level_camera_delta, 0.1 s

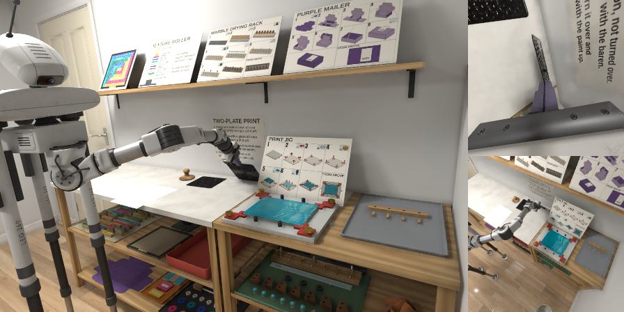R -5 390 1479, 38 75 54, 42 -66 62, 1. Base. Camera 1326, -2 23 97, 100 7 0

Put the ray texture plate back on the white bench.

R499504499501500500533 B500500500
